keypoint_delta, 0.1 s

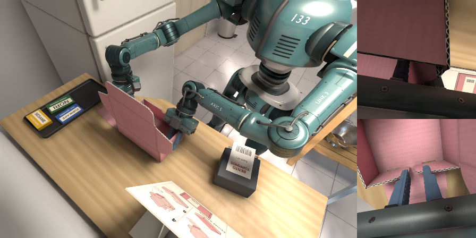R -154 576 504, 7 97 -21, -58 -13 -80, 22. L 7 613 378, -33 81 -49, 80 -4 -59, 20. Base. Camera 647, 4 78 63, 100 -6 0

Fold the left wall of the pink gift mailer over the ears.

R499508500504501506499501499 L499500499497500502512500490 B500500500
